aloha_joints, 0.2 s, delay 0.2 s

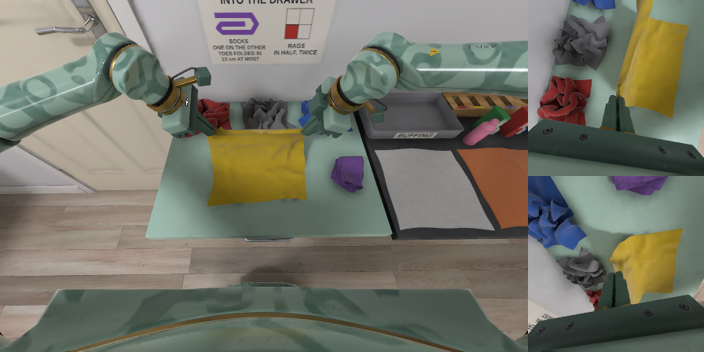R joints 106 42 -105 111 -114 64 -37, 519 -111 892, 22 33 -92, -97 3 -23, 2. L joints 82 47 -75 112 -128 84 -51, 518 138 893, 22 -36 -91, -97 -5 -22, 2. Torso joints 255. Base. Head 0 60. Camera 168 0 1272, 50 0 -87, 0 -100 0
[1.426, 0.828, -1.307, 1.951, -2.233, 1.459, -0.898, 0.02, 1.846, 0.736, -1.833, 1.930, -1.994, 1.115, -0.653, 0.02, 0.255, 0.000, 0.000, 0.000, -0.001, 1.052]

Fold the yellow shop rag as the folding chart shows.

[1.387, 0.878, -1.316, 2.051, -2.288, 1.438, -0.830, 0.00, 1.829, 0.765, -1.850, 2.028, -2.089, 1.103, -0.553, 0.01, 0.255, 0.000, 0.000, 0.000, -0.001, 1.053]
